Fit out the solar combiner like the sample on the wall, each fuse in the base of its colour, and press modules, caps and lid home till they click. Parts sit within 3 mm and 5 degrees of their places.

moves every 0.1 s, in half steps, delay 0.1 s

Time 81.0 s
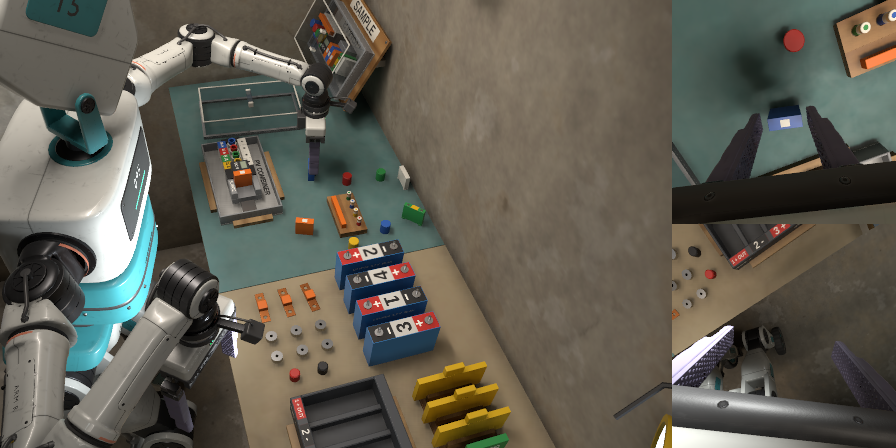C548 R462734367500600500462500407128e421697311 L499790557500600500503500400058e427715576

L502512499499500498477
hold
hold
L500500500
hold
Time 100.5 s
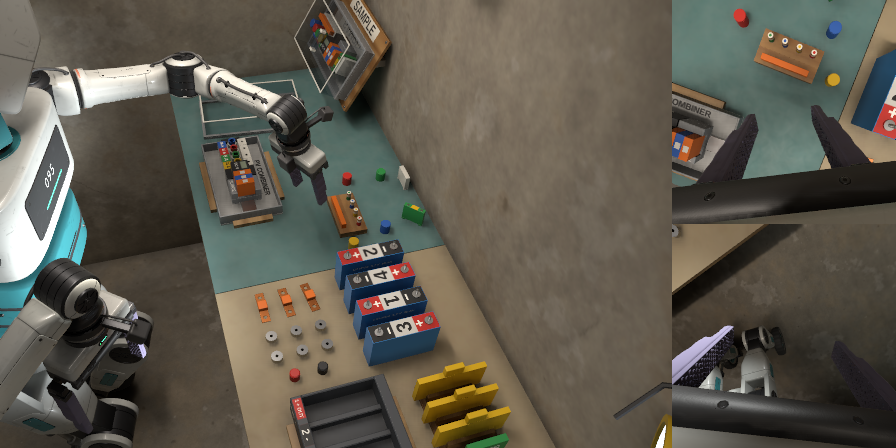C548 R422734365500600500462500407128e381697309 L496761504518597518572499430070e425709538

B505500492
B510500481
L501500497 B513500469
R499500498 B516499458
R499500498 L501500497 B519499448
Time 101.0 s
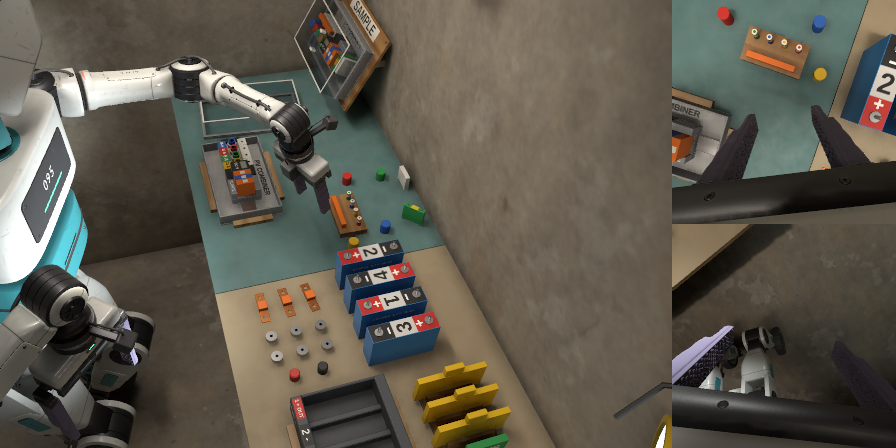C548 R420734358500600500454500411128e375697307 L506761490520597516565500424070e439709530

B523499440
B526498434
B528498429
R499502498 L501500497 B529498425
L499500498 B529498424
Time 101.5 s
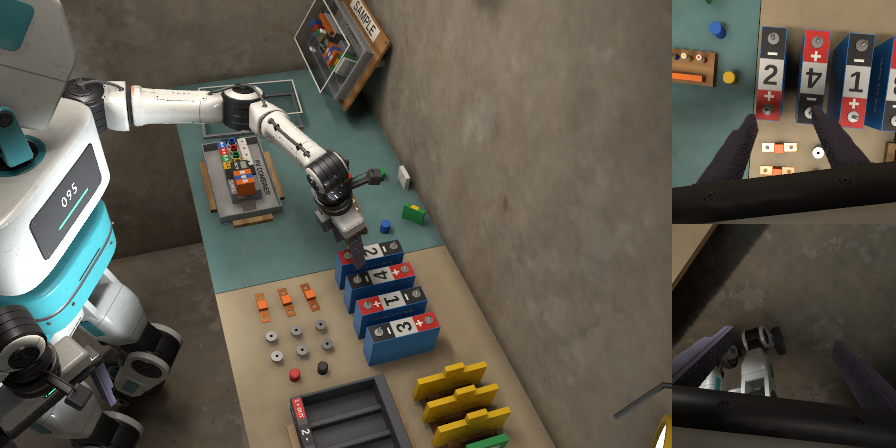C548 R411734343500600500435500424128e352697303 L525761451523597512546500411070e473708501

B529498424
B528498426
B527498431
B525498437
B522499443
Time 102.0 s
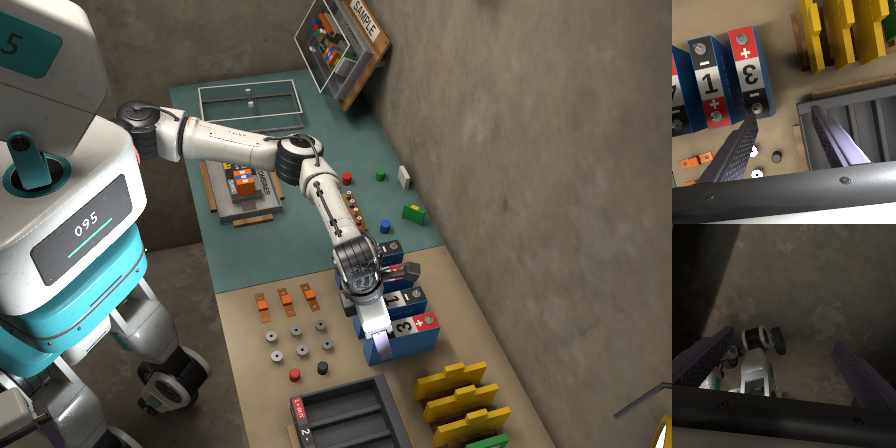C548 R396734327500600500416500445128e329697305 L536761399525597505520500402070e499709463

B519499452
B515499462
L501500502 B511500472
B506500484
R503498501 L501498504
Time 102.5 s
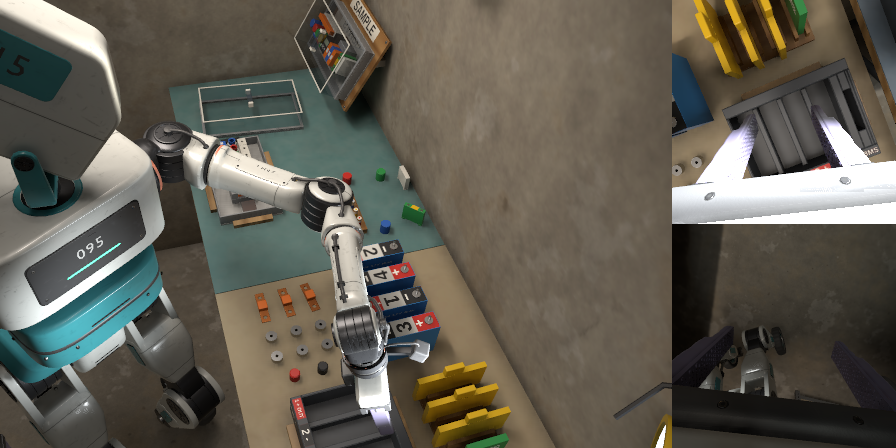C548 R386735320500600500409500459128e318697309 L535761370526597501504500400070e508709443

L501498504 B501500506
B504500516
B508500525
L503502501 B510500533
R503500501 L501502502 B513501542
